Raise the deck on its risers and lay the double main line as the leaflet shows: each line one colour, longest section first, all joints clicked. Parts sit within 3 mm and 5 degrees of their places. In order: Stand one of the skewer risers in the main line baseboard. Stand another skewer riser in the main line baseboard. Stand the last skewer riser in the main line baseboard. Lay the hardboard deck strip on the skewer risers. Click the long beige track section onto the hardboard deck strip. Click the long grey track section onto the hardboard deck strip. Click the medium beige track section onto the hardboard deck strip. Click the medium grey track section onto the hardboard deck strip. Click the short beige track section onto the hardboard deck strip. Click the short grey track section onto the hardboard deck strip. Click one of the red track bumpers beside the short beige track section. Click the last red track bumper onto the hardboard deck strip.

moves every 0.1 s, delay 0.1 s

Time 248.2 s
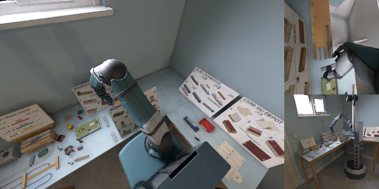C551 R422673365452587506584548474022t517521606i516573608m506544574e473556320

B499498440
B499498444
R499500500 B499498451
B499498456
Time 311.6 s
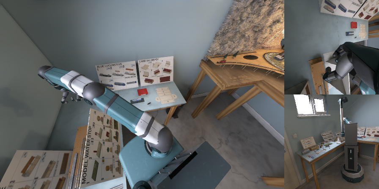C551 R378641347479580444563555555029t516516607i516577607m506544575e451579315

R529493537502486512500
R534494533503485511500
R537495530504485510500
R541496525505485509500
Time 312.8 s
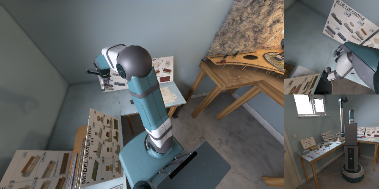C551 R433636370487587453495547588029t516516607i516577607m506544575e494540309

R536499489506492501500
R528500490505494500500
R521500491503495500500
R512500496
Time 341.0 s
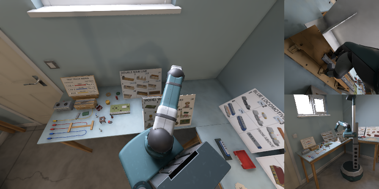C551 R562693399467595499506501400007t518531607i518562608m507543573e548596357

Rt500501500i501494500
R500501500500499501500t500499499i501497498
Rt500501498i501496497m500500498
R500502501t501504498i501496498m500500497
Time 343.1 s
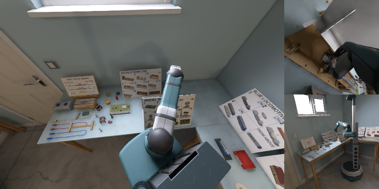C551 R561693398473596500500500400001t517534606i519556607m507545564e546593357

hold
R500502500500501499500
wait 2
R499501500
R497501500
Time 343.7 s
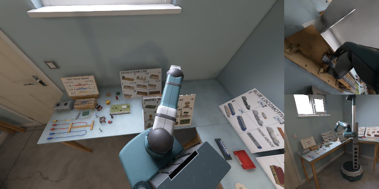C551 R561693398474597501499500400001t517534606i519556607m507545564e546593357

R497502500500500499500
R497502500
R497501500
R496502500
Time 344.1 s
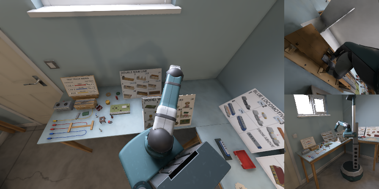C551 R560693398475597501499500400001t518534606i519556607m507545564e545592357

hold
hold
hold
R499502500499500500500t501508495i502492496
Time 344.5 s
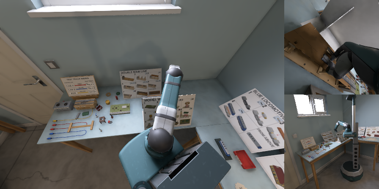C551 R559693398475597500499500400001t518534606i519556607m507545564e545592357

R498502499t501514492i502488493
R497502499t502515491i503486492
R496502499500500499500t501516491i502485492m500500499
R495502499
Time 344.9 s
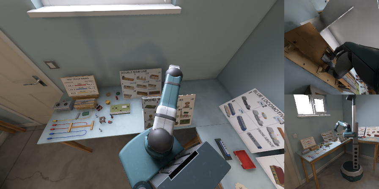C551 R558693398476597500499500400001t518534606i520555607m507545564e544592357

R494503499t501517490i503486492
R493503499
R493503499499500499500
R493503499
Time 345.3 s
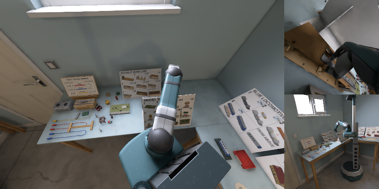C551 R557693398476597500499500400000t520535606i519552605m507545563e543591357

R495502498t500515492i501492497
R499502497
R500502497500500500500
Rt501517491i502490494
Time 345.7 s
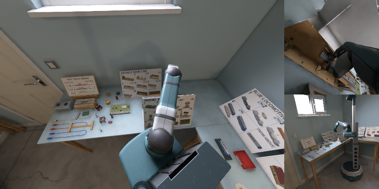C551 R556693398477597500499500400000t519537606i520548604m507545563e543591357

Ri502489494
R501503498i502490494
R504503498500500501500t500514493i501494496m500500502
R507503498500500502500t499506498i499503501m500500504
R507503498t499500500i499508503m499499510
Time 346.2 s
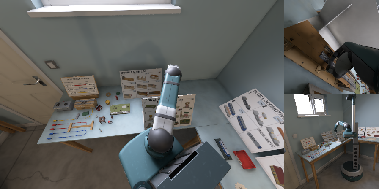C551 R557693399477597500499500400000t519538606i520548605m507545564e544591357

Ri498509503
R503503498i498509504
Ri498509504
Rm500500502
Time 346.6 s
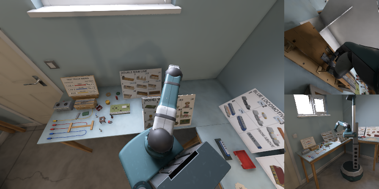C551 R558693399476597500499500400000t517537607i519553605m506543573e544592357

Ri498508505
Ri498508505
R501499498
R501495498i498508506
R501489499
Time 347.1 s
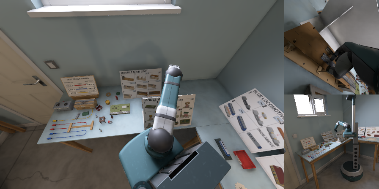C551 R558693398476597500499500400000t518536607i518557607m506543575e544591357

R501483499t500502499i500497499
R500479500i501495497
R500478500i501495497
R500475500
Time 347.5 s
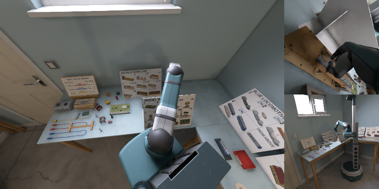C551 R558685398476597500499500400000t518537606i518559609m506543574e544585355

R500473500
R500475500
R500481500
R500490500
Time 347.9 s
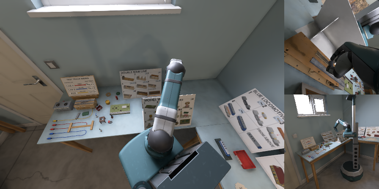C551 R558675398476597500499500400000t518537606i518558608m506543574e543579353

hold
R500500500
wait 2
Rt512504502i500505503m500500502
Rt533519499i498535511m499512532
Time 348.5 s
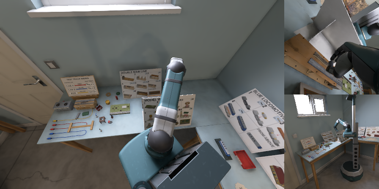C551 R558673398476597500499500400000t518538606i518558608m506543574e543579352

Rt543535489i502568502m497555551
Rt534547476i507573487m498600529
Rt510549468i508545483m500597495
Rt495536474i507521484m501559476
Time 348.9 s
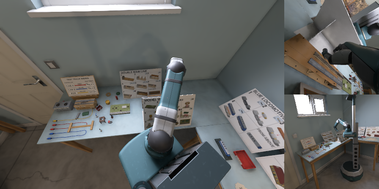C551 R558673398476597500499500400024t562568599i519621614m504594627e543579352

Rt496518483i503504496m501511492
Rt496503498i498491509m500493505
Rt497486510i491461525m499456520
Rt488471515i491429525m500414501
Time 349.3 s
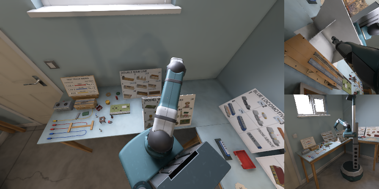C551 R558673398476597500499500400024t561602573i525638603m505645610e543579352

Rt476459510i495423513m502409465
Rt468457497i499449501m502441454
Rt475469495i501477497
Rt486483496i500494499
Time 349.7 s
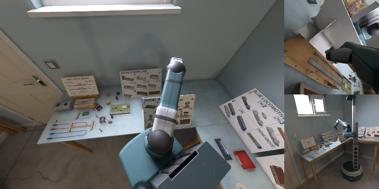C551 R558673398476597500499500400000t532557585i516555626m506545584e543579352

Rt494494498i501496499
R500498500t499499497m500500495
R500490500t498498499i501496499
R500479499502499501500t498498499
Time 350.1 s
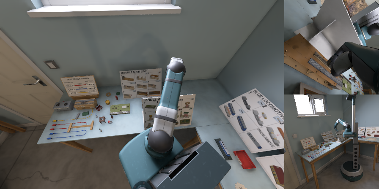C551 R558673398476597500499500400000t524546582i517550625m506544578e543579352

R502468498505497502500
R503462497507495503500t499500499
R504463496510492504500
R505468495513490504500t499500500
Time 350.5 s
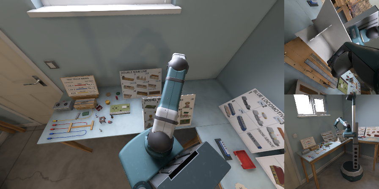C551 R559661398473596505503506400000t522544581i518548625m506544575e542570347

R506474494514488504500
R506480494514488503500
R506484495514488502500
R506487496514487502500
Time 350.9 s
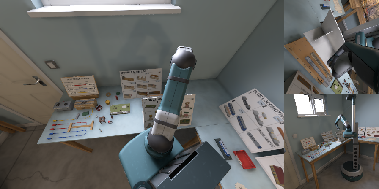C551 R561648396465591521520529407000t521544580i518548625m506544575e540553334

R505489496514487501500
R505490495513487500500
R505491495513487499500
R505492495513486498500
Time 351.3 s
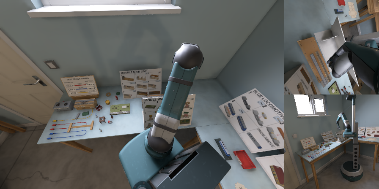C551 R563644394460586530535545418000t521544580i518548625m506544575e539547326

R505493496513486498500
R505494496512486497500
R505495495512486496500
R505495495511486495500
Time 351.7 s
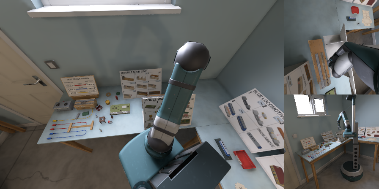C551 R566641392455581538554558440000t521544580i518548625m506544575e536540315

R505496495511486495500
R505496496511486494500
R505497496510486493500
R505497496510486492500
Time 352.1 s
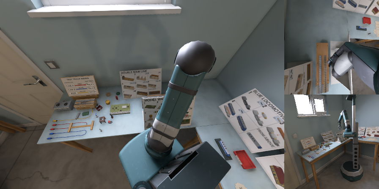C551 R568639391454579541570561462000t521544580i518548625m506544575e534536308

R505497496509486492500
R505497495509487491500
R505498495509487490500
R505498495508487490500
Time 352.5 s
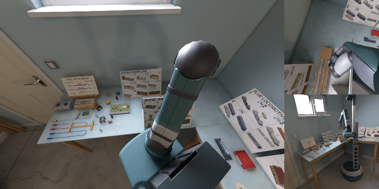C551 R570638389455579542581556483000t521544580i518548625m506544575e532535303

R504498496507487489500
R504498496507487488500
R504498495507487488500
R504498495507488487500
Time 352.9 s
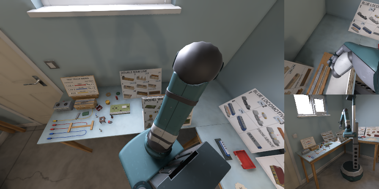C551 R572637387459581543590542506000t521544580i518548625m506544575e530533298

R504499495506488487500
R504499496505488487500
R503499496505489486500
R503499496505489486500
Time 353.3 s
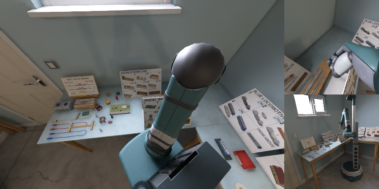C551 R574636385469585543594520528000t521544580i518548625m506544575e527532293

R503499495505490485500
R503499496505490485500
R503500496504491485500
R503500496503492486500
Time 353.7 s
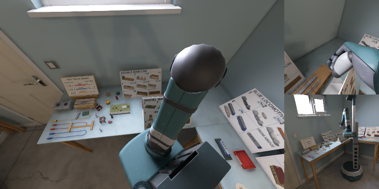C551 R575636384480587545591500541000t521544580i518548625m506544575e527531291

R502500496503493487500
R501500497502494488500
R501500498502495491500
R501500498501497493500
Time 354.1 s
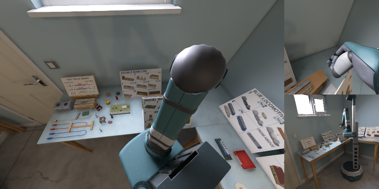C551 R577636382492588547584481551000t521544580i518548625m506544575e527531291

R500500499501498496500
hold
hold
hold
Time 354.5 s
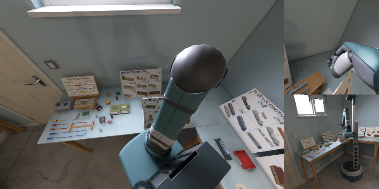C551 R577636382496588548581474553000t521544580i518548625m506544575e527531291

B500500502
B500500508
B500500517
B500500526
B500500535
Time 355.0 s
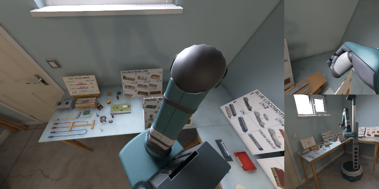C551 R577636382496588548581475553000t521544580i518548625m506544575e526531291

B500500543
B500500551
R499500500 B500500557
B500500564
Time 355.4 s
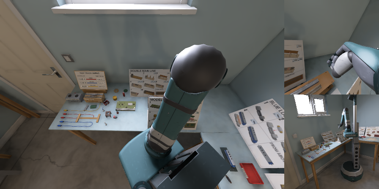C551 R577636382496588548581475553000t521544580i518548625m506544575e527531291

B500500570
B500500574
B500500577
B500500580
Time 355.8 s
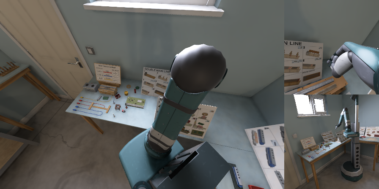C551 R577636382496588548581475553000t521544580i518548625m506544575e527531291

R499500501 B499500583
B499500584
B500500584
B500500583
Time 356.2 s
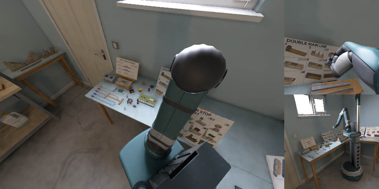C551 R577636382496588548581475553000t521544580i518548625m506544575e526531291

B500500581
B500500578
B500500574
R500500500 B500500569
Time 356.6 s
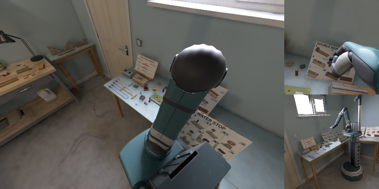C551 R577636382496588548581475553000t521544580i518548625m506544575e527531291

B500500564
B500500557
R500500500 B499500549
B500500542
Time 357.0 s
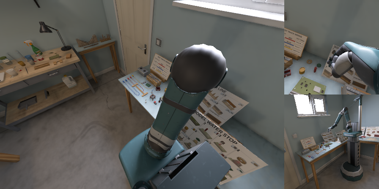C551 R577636382496588548581475553000t521544580i518548625m506544575e527531291

B500500534
R500500500 B500500526
B500500516
R501499499 B500500508
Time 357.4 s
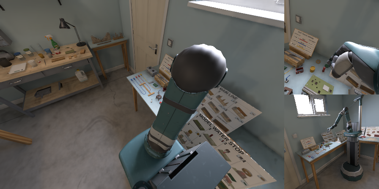C551 R577636382496588548581475553000t521544580i518548625m506544575e527531291

R501500500
hold
hold
hold
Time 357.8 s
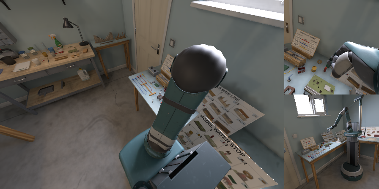C551 R577636382496588548581475553000t521544580i518548625m506544575e527531291

hold
B502500501
B506500502
B512500503
B517500504
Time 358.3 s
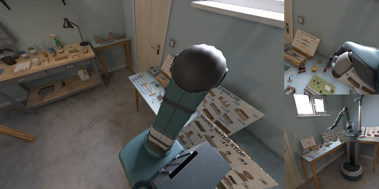C551 R577636382496588548581475553000t521544580i518548625m506544575e526531292

B522500505
B527500506
B532500507
B537500508
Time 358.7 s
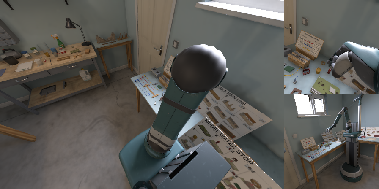C551 R577636382496588548581475553000t521544580i518548625m506544575e527531292

B541500510
B546500511
B550501512
B554501513
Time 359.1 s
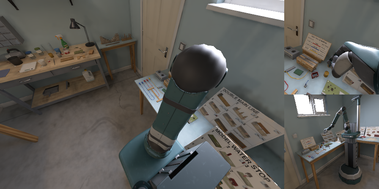C551 R577636382496588548581475553000t521544580i518548625m506544575e527531292

B557501513
B561501513
B564501515
B567501515
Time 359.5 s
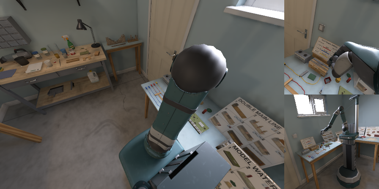C551 R577636382496588548581475553000t521544580i518548625m506544575e525531294

B570501516
B571501517
B573501517
B574501517
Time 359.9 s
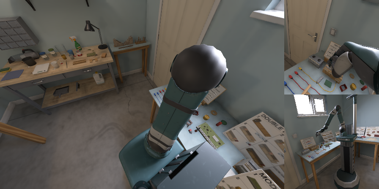C551 R577636382496588548581475553000t521544580i518548625m506544575e525531294

B576501518
B576501519
B576501518
B576502518
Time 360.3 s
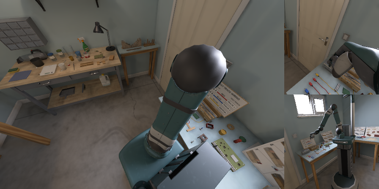C551 R577636382496588548581475553000t521544580i518548625m506544575e527531291

B576502518
B575501517
B574501515
B572501517
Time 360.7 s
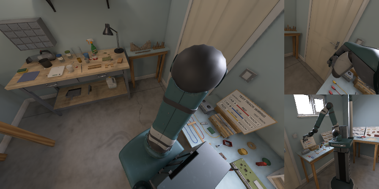C551 R577636382496588548581475553000t521544580i518548625m506544575e527531291

B570501517
B568501516
B565501516
B562501515
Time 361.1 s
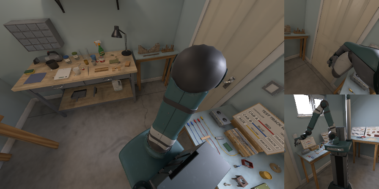C551 R577636382496588548581475553000t521544580i518548625m506544575e525531294

B559501514
B556501512
B552501511
B547501511
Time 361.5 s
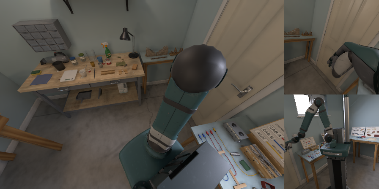C551 R577636382496588548581475553000t521544580i518548625m506544575e527531291

B543501510
B539501508
B534501506
B529500506
